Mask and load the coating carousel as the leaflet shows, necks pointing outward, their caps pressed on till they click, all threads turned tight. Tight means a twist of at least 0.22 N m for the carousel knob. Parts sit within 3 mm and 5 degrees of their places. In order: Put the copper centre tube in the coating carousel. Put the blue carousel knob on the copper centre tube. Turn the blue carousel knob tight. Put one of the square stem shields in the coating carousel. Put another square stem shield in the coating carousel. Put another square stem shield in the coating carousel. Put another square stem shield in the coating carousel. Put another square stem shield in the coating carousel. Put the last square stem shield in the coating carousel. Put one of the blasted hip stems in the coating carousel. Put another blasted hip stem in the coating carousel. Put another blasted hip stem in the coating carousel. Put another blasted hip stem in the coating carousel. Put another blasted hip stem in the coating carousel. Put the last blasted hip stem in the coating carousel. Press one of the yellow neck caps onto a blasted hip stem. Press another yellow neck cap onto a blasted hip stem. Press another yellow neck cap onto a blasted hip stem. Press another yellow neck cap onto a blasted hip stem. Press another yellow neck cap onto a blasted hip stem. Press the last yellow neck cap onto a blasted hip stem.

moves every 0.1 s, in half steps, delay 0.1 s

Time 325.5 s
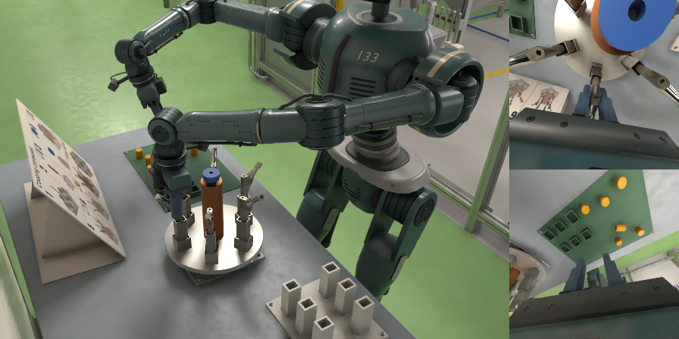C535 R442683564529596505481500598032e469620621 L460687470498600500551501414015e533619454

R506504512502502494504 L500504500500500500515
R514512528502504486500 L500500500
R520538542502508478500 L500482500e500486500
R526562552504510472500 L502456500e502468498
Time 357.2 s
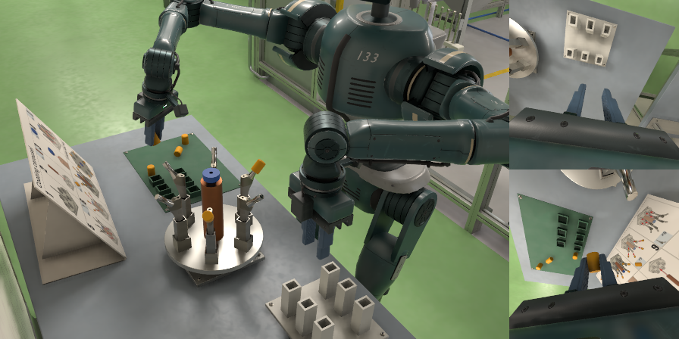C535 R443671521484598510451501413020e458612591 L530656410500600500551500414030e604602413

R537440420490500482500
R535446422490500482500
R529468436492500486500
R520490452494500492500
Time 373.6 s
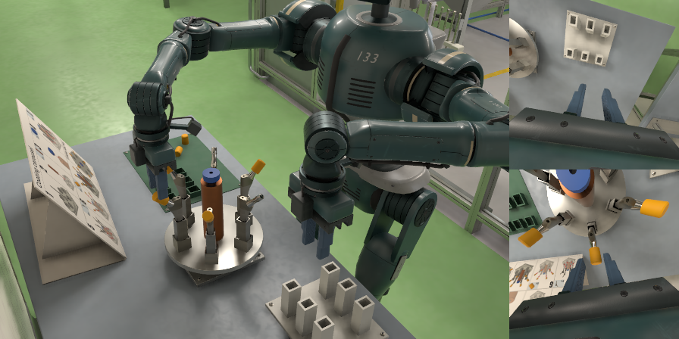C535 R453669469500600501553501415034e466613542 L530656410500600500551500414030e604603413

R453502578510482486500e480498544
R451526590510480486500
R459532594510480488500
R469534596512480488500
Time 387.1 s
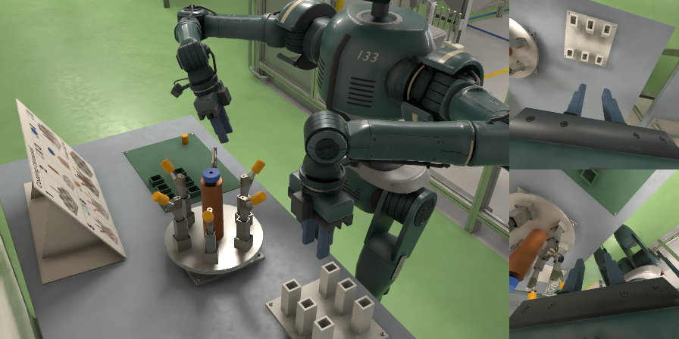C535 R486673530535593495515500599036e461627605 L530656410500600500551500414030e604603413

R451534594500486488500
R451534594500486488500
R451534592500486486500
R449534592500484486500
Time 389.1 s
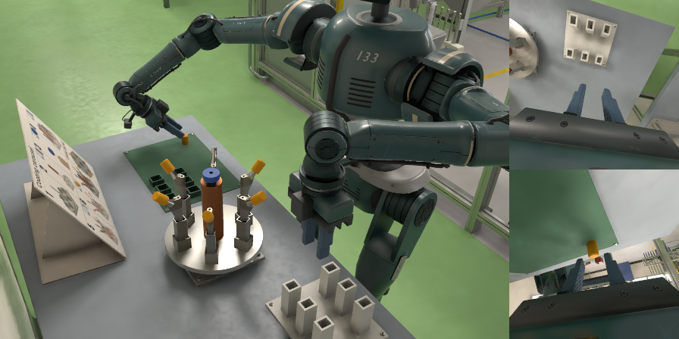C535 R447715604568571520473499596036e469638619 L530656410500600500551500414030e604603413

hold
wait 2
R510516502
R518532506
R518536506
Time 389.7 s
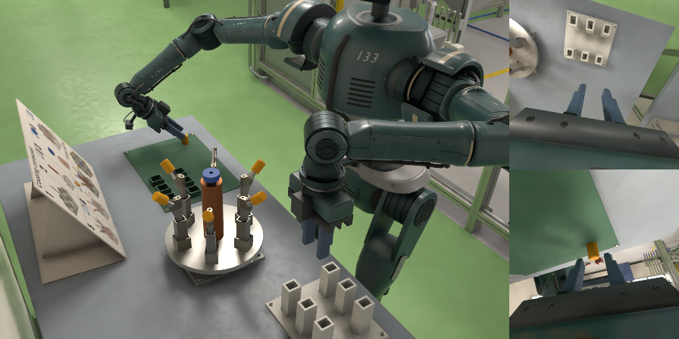C535 R449717604568571520473499596036e469638619 L530656410500600500551500414030e604603413

R514532504
R510520502
hold
hold
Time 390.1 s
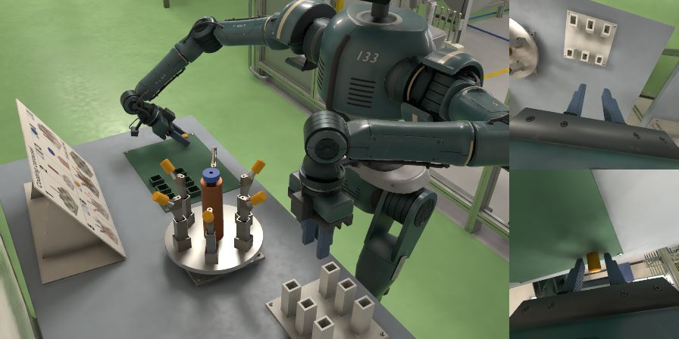C535 R451723605568571520473499596036e470640619 L530656410500600500551500414030e604603413

R500500502500500500463
hold
hold
hold
hold
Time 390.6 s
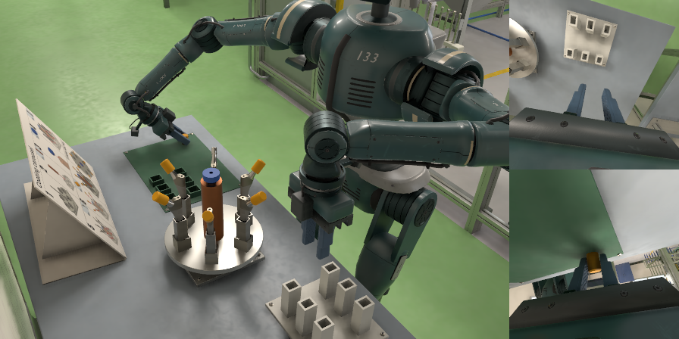C535 R451723605568571520473499596021e470640619 L530656410500600500551500414030e604603413

hold
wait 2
R500480496500496502500
R502458490498490506500
R510446468496482510500
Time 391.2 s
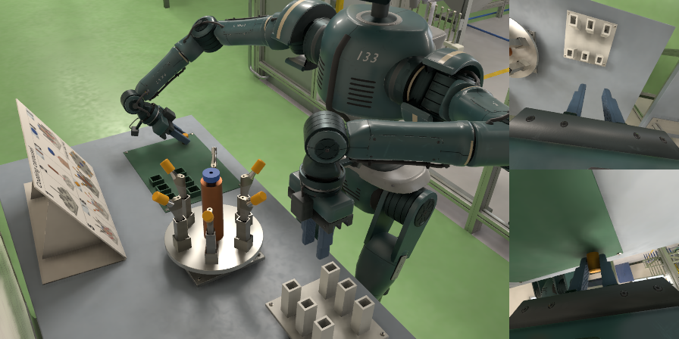C535 R451721605567571521471499596020e470639620 L530656410500600500551500414030e604603413

R516444448494474514500
R521444434492470516500
R523446428492470516500
R525448426490468514500
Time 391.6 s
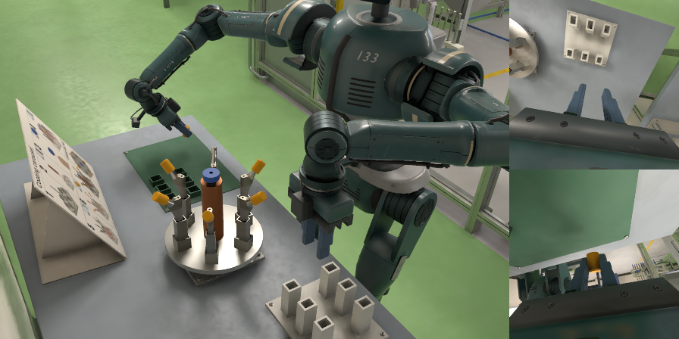C535 R454709595555579528455499589020e473633626 L530656410500600500551500414030e604603413

R525448426490468514500
R523448424488470514500
R523448424488470512500
R523450424488468512500e480490474
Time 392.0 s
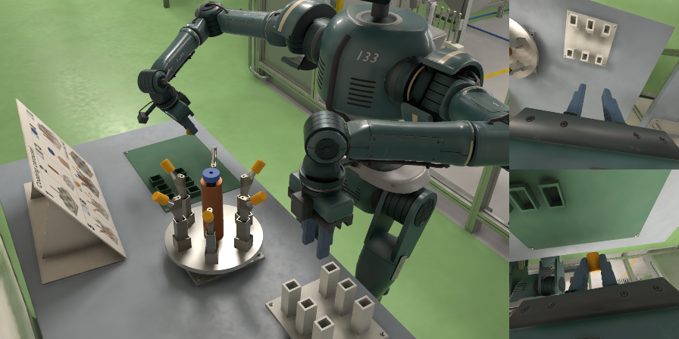C535 R459697578537587533434499576020e472630625 L530656410500600500551500414030e604603413

R525450422486468512500
R525448422484470510500
R525448424484470510500
R525448422484468508500
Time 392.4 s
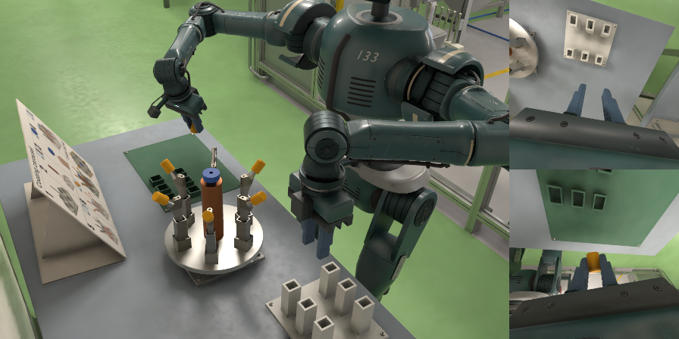C535 R465686561521593530418500558020e467629618 L530656410500600500551500414030e604603413

R525448422484468508500
R525446420484468508500
R527446420482470506500
R527448420482470504500e479480442
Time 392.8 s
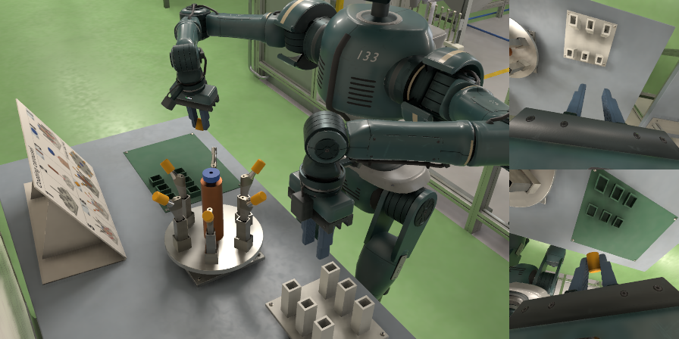C535 R470674544508597522407499536020e461627606 L530656410500600500551499414030e604603413

R527448420482468504500e481468442
R527446420482468502500e487460442
R527450422482470502500e491464442
R525472434484476500500
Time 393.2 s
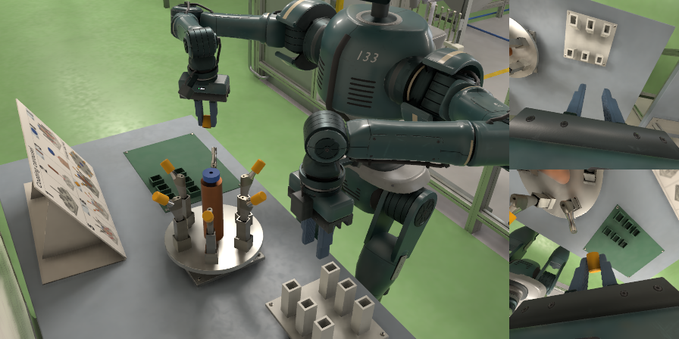C535 R476662526501600510401500513020e457621593 L530656410500600500551500414030e604602413

R518490448488482500500
R508502472492490500500
R502506492
hold
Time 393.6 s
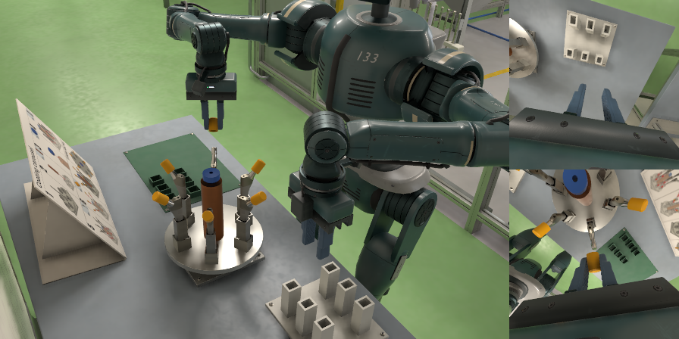C535 R480659515500600501400500499020e456619584 L530656410500600500551500414030e604603413

hold
R500502500
hold
hold
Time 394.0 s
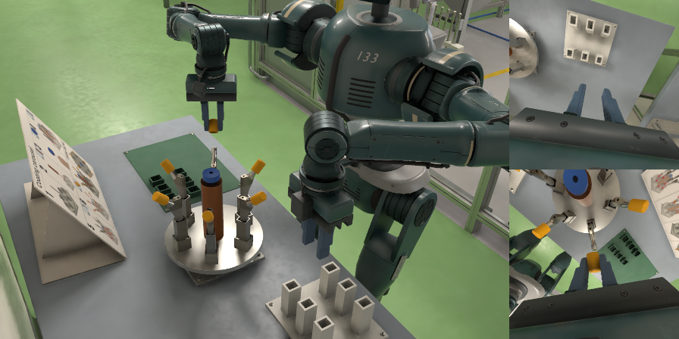C535 R480659515500600500400500499020e456619584 L530656410500600500551500414030e604603413

hold
R500514510
R500528520
R498534524
R498536522
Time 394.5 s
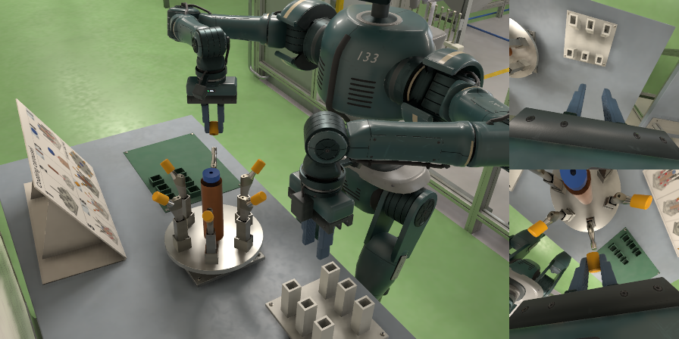C535 R480663517500600500400500499020e457621587 L530656410500600500551500414030e604603413

R500536510
R500532496502500502500
R500526488
R500518484500500500500
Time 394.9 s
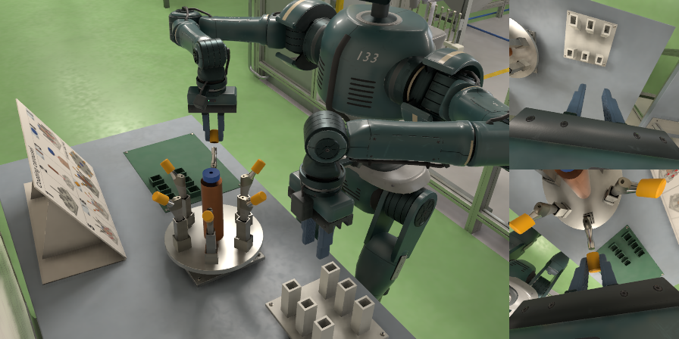C535 R480670520500600501400500499020e457625590 L530656410500600500551500414030e604603413

R500516484
R500516486
R500516486
R500516486
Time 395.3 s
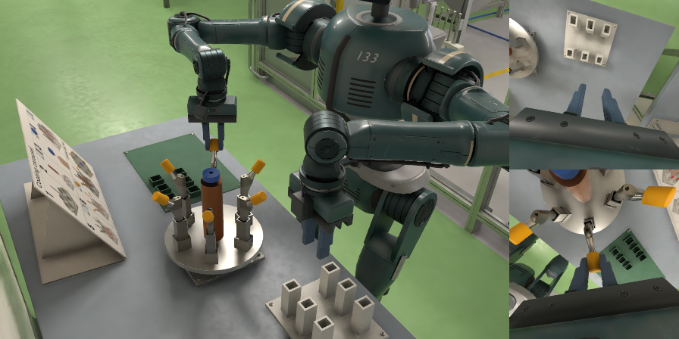C535 R480674516500600501400500499020e457626586 L530656410500600500551500414030e604603413

R500514488
R500512490
R500512492
R500518494
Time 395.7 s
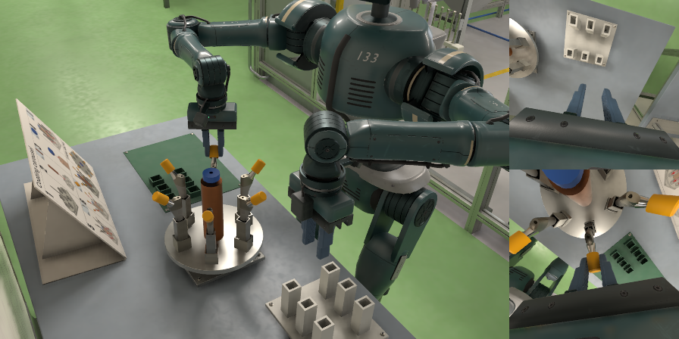C535 R480676514500600501400500499020e457628584 L530656410500600500551500414030e604603413

R500522492
R500526492
R500528494
hold
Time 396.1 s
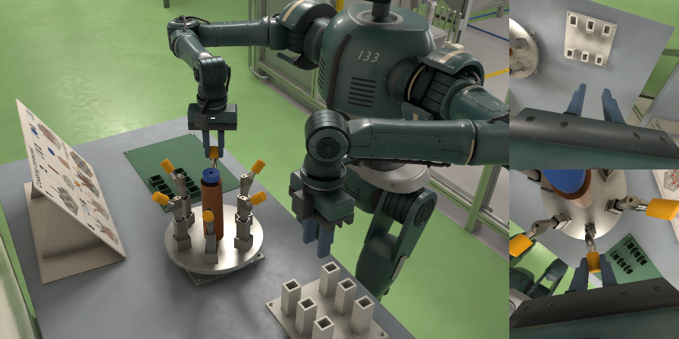C535 R480676513499600501400499499020e456628583 L530656411500600499551499414030e604603413

hold
R500512502
R502500508
R502494508
R500492504
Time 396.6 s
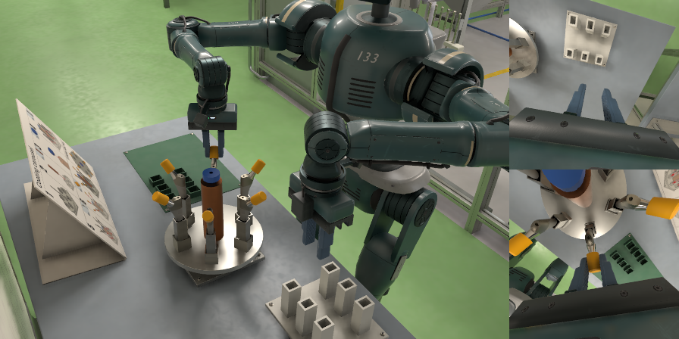C535 R480677513500600501400500499020e456628583 L530656410500600500551500414030e604603413

R500492500
hold
hold
hold
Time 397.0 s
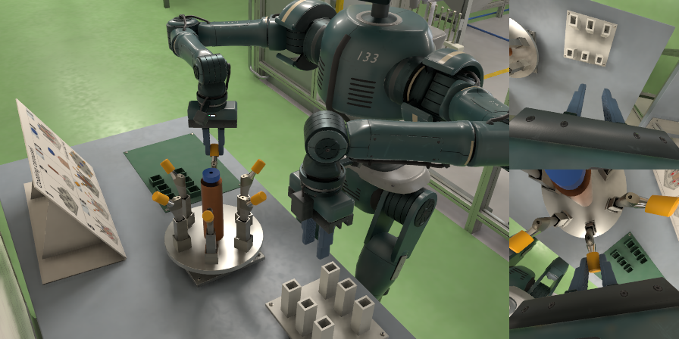C535 R480675514500600501400500499020e456627584 L530656410500600500551500414030e604603413

hold
R500504500
R500508500
R500508500
R500504500500500500513
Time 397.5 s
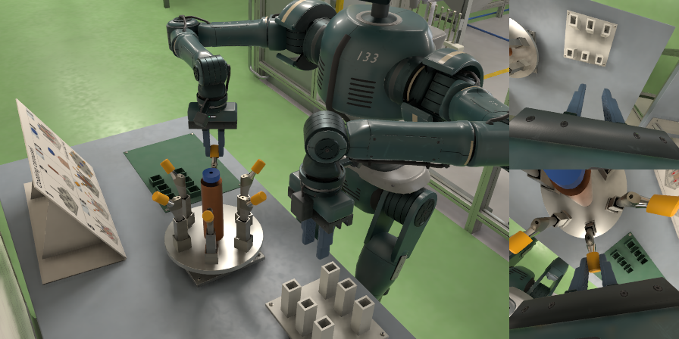C535 R480676514500600501400500499020e457628584 L530656410500600500551500414030e604603413

hold
hold
hold
R500498500
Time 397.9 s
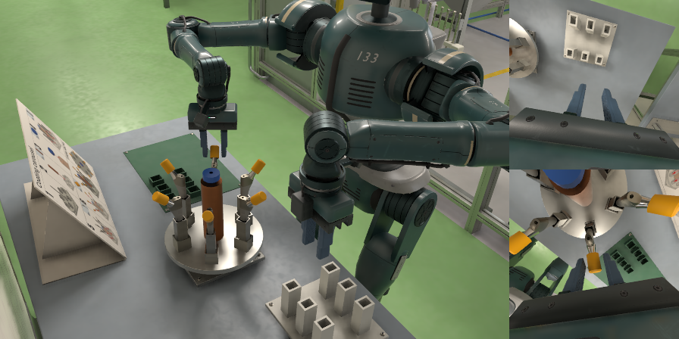C535 R480677514500600501400500499033e457628584 L530656410500600500551500414030e604603413

R500480500
R498458504500500500526
R486442522500508500500e500466524
R472438544500516500500
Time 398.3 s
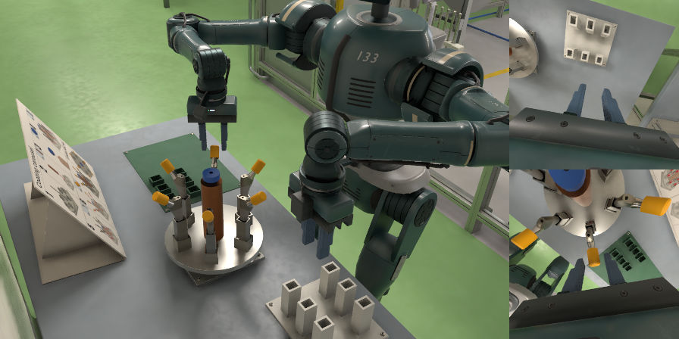C535 R480671515500600501400500499040e456626584 L530656410500600500551500414030e604603413

R457444562500520500500
R449454574500522500500
R447460580500522500500
R447462580500522500500
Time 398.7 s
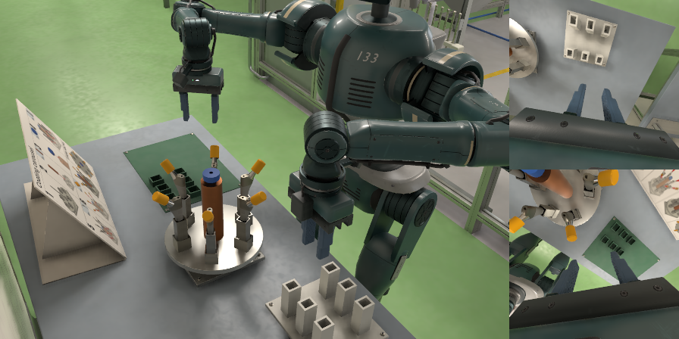C535 R470659528500600501401500515059e459620598 L530656410500600500551500414030e604603413

R447464578500522500500
R451470572500520500500
R466490552500514500500
R478506532500508500500
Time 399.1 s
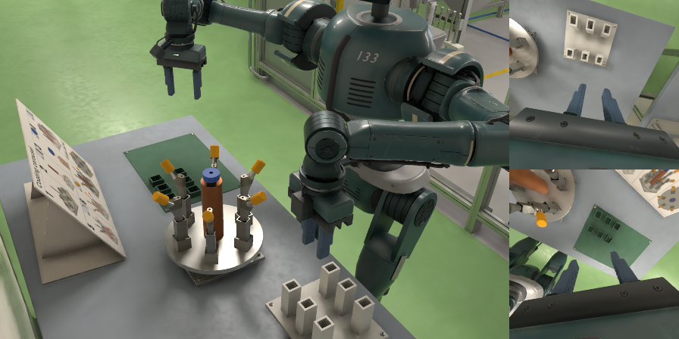C535 R459652545500600500405500530059e465619615 L530656410500600500551500414030e604603413

R488510514
hold
hold
hold
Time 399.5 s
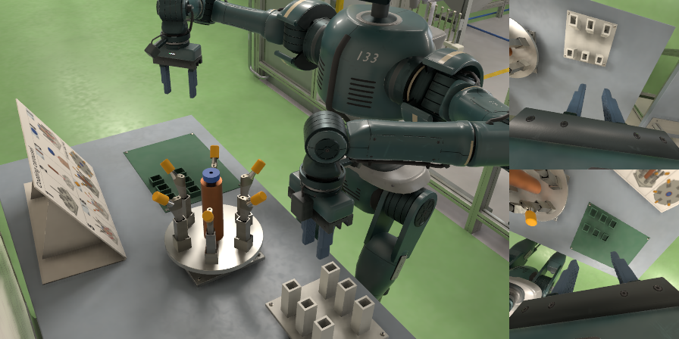C535 R457653547500600500405500532059e467620618 L530656410500600500551500414030e604603413

hold
hold
hold
hold
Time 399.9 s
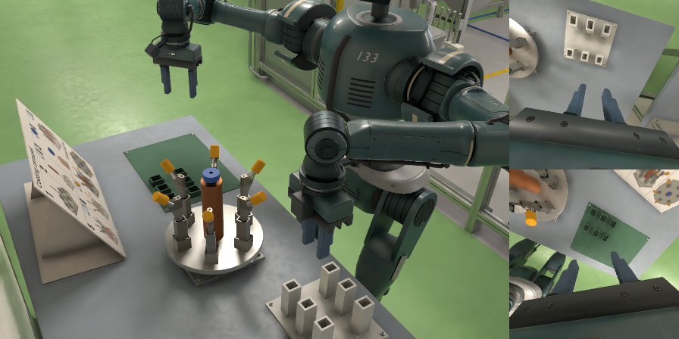C535 R457653547500600500405500532059e467620618 L530656410500600500551500414030e604603413

hold
hold
hold
hold
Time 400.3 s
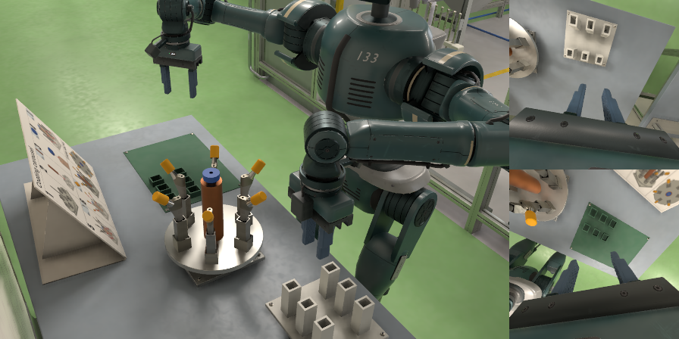C535 R457653547500600500405500532059e467620618 L530656410500600500551500414030e604603413

done
